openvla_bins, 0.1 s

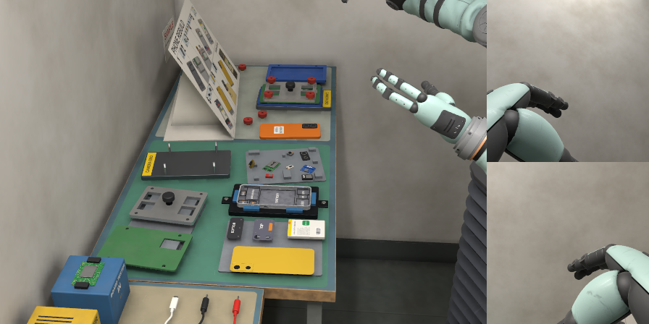R 165 -358 1315, -55 82 -12, -83 -53 17, 81, tips 13 -10 103, 18 89 104, 3 90 105. L 240 -120 963, -40 -61 68, 83 7 56, 81, tips 13 10 103, 18 -89 104, 3 -89 105. Base. Camera 872, -4 -85 -53

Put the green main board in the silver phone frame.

134 149 136 173 113 107 255 128 128 128 128 128 128 128 128 128 128 128 128 128 128 128 255 128 128 128 128 128 128 128 128 128 128 128 128
